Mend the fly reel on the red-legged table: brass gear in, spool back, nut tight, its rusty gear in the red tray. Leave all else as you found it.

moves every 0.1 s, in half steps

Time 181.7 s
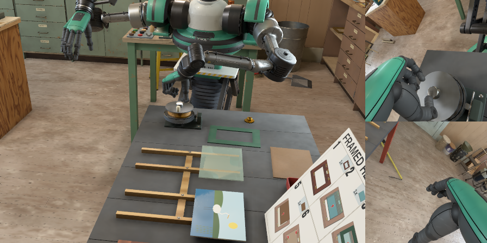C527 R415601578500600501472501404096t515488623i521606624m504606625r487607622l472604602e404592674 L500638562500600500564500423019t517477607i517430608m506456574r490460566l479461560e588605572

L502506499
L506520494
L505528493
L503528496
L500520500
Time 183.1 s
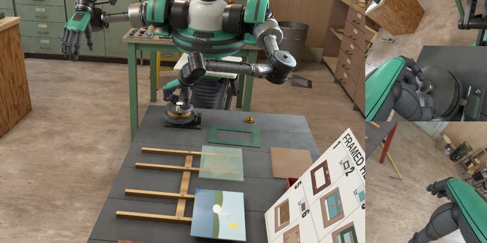C527 R415601578500600501472501404096t515488623i521606624m504606625r487607622l472604602e404592674 L501645561500600500564500423019t517477607i517430608m506456574r490460566l479461560e589608572

Lt500499500i500501500
Lt500495500i500505500
hold
Li500505500
Li501505500
Lt500498500i500501500
Lt500497498i501505497r500500499l500500499
Lt501488494i502513492m500500497r500500497l500500498
Lt502480490i504520487l500500497
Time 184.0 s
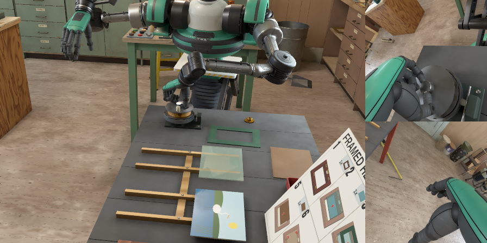C527 R415601578500600501472501404096t515488623i521606624m504606625r487607622l472604602e404592674 L501645561500600500564500423010t517471606i518436607m506456572r490460564l479461558e589608572

L502498499500492500500t503480490i505521487m500500497r500500497
L502496499500482500500t503478489i505523487m500500497r500500497l501500498
L503496501498470501500m500500497r500500497l501499498
L500498500498462501500t504478488i505523486m500500497r500500497l501499498
L500498500501458502500m500500497r500500497l500500498
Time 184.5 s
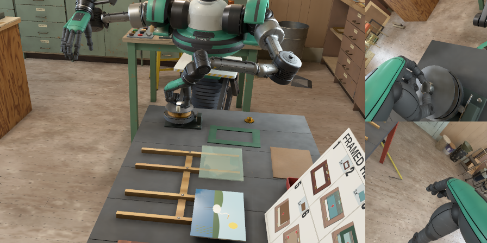C527 R415601578500600501472501404096t515488623i521606624m504606625r487607622l472604602e404592674 L501644561500600499581499441009t514471607i518438608m506456568r490460560l479460554e594608573

L501500502501458502500m500500497l500500498
L501500502500458500500m500500497r500499497l500500498e535496506
L501500502500458500500
L501500502501456502500t508477486m500499498l500499499
L502500504501456502500
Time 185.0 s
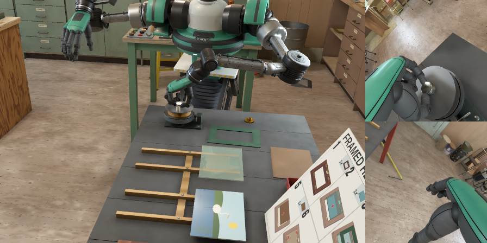C527 R415601578500600501472501404096t515488623i521606624m504606625r487607622l472604602e404592674 L501644561500600500597500476008t512470607i518438608m506456564r490459557l479459552e602608575

L502500504500458500500t510478486r499499499l500499499
L501500506500458500500
L499500507500456500500
L499500512500458500500i504519488r500498499
L499498514500470500500
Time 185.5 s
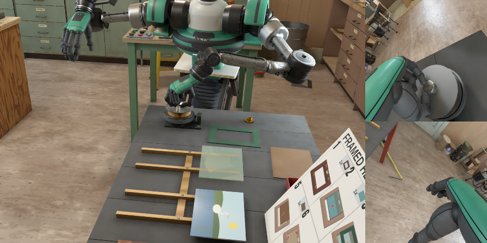C527 R415601577500600501472501404096t515488623i521606624m504606625r487607622l472604602e404592674 L501644559500600500599500514006t512468606i518440607m506455563r490457556l478459551e607608577

L497498515500486500500
hold
Lt512480486
L499498503500500500500
hold
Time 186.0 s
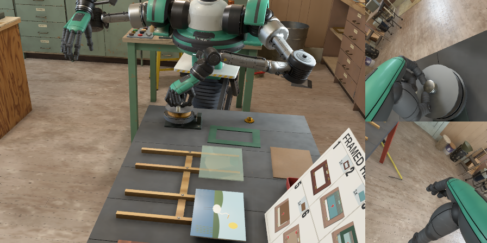C527 R415601577500600501472501404096t515488623i521606624m504606625r487607622l472604602e404592674 L502644559500600500598500518005t514467607i519440608m506455563r490457556l478459551e608608577

hold
hold
hold
L499498503
hold
L499498503
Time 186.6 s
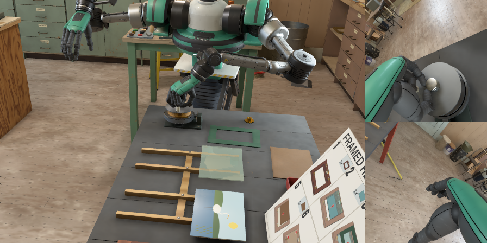C527 R415601577500600501472501404096t515488623i521606624m504606625r487607622l472604602e404592674 L502645557500600500598500519001t518466606i519444606m506455563r490457556l478459551e608608577

Lt506477485i504519490
hold
hold
Lt502481488i504516489
hold
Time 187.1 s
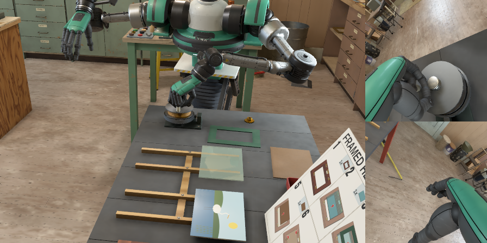C527 R415601577500600501472501404096t515488623i521606624m504606625r487607622l472604602e404592674 L503644557500600500598500519000t519460605i520450605m506455563r490457556l478459551e608608577

Lt501486490i503511491m500500501r500501501l500500501
Lt499499497i500497498m500501505r500500503l501501503
Lt498514500i498481502m500501510r500503507l501502507
Lt498518501i497477503r500502506l500501504
Lt499519504i497476504
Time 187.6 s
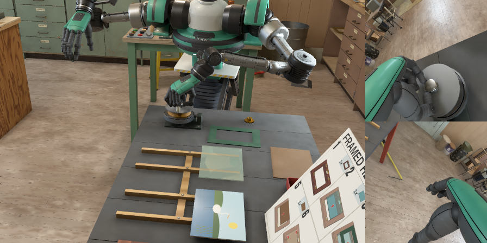C527 R415601578500600501472501404096t515488623i521606624m504606625r487607622l472604602e404592674 L502644559499600500598501518015t517474605i517431608m506457573r490459562l478460557e608608577

Lt500509502i499489501m500500502r500500502l500500502
Lt500503501i500499500r500500502
Lt500499500i500503500m500500501r500500502
L502500499r500500502l500500501
Li500502500
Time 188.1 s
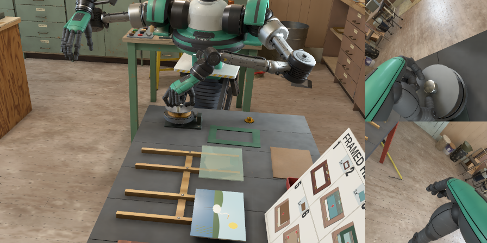C527 R415601578500600501472501404096t515488623i521606624m504606625r487607622l472604602e404592674 L502644559500600500598500518022t517479607i517427608m506457574r490459565l478460559e608608577

hold
Lt500499500l501501501
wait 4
L501500502
hold
hold
L499500503500502500500i500501500
L496500509500508500500
